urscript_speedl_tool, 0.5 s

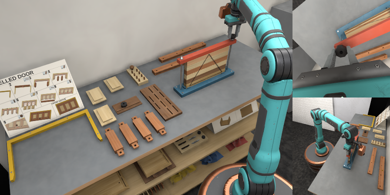R 452 650 1240, 0 100 0, -97 0 -25, 34. Base. Camera 915, -5 66 75, 100 8 0

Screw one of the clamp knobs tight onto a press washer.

speedl(in_tool([0.000, 0.000, 0.001, 0.00, 0.00, 1.97]), a=5)
rq_move(255)
set_base([0.000, 0.000, 0.000])
